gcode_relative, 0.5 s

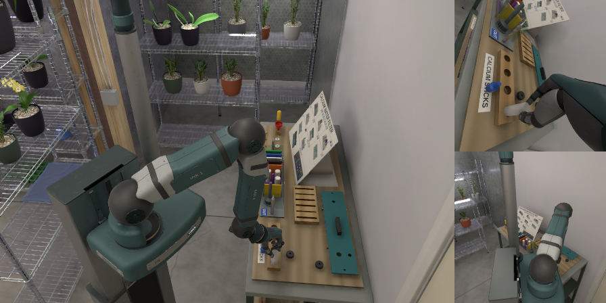R 277 380 97, 28 -2 -96, 17 98 2, 9, tips 15 29 124, 15 64 125, 7 43 68. Base. Camera 678 -343 1236, -50 59 -63, 78 63 -3

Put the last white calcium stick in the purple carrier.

G91 G1 X-0.1 Y-0.7 Z37.2 A0.0 B0.0 C0.0 S0.0
